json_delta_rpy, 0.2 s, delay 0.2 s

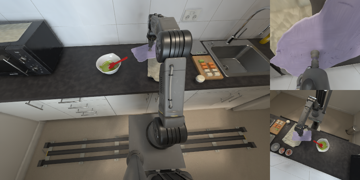R 633 2 185, 0 0 -100, 0 100 0, 0. Base. Camera 8 148 669, 50 -2 -87, -5 -100 0

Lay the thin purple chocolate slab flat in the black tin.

{"base": {"forward": 2.1, "left": -44.8, "turn_left": -0.1}}
